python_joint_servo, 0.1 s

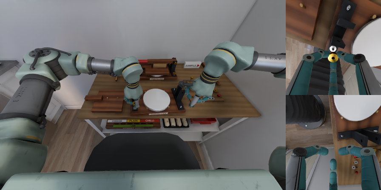R joints 108 57 -102 128 -113 104 -107, 384 -259 157, 0 1 -100, 81 -59 0, 29, tips 0 -22 132, 20 11 132, -19 11 132. L joints 94 21 -98 112 -120 100 22, 421 39 94, 0 0 -100, 79 -62 -1, 21, tips 0 18 146, 17 -9 146, -16 -9 146. Torso joints 383. Base. Camera 103 -5 553, 64 -1 -77, -1 -100 0
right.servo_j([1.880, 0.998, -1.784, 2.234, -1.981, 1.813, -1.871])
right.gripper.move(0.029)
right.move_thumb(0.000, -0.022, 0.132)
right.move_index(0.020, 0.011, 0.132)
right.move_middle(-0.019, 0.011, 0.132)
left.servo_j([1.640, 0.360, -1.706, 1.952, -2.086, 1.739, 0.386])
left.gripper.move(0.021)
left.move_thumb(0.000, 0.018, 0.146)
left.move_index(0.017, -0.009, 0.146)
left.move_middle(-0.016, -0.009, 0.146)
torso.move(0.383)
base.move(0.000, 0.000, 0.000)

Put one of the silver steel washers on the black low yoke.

right.servo_j([1.886, 1.005, -1.789, 2.236, -1.985, 1.821, -1.876])
right.move_index(0.020, 0.012, 0.132)
right.move_middle(-0.020, 0.011, 0.132)
left.servo_j([1.599, 0.356, -1.729, 1.950, -2.126, 1.706, 0.400])
left.gripper.move(0.006)
left.move_thumb(0.001, 0.008, 0.141)
left.move_index(0.001, 0.000, 0.138)
left.move_middle(-0.001, -0.001, 0.138)
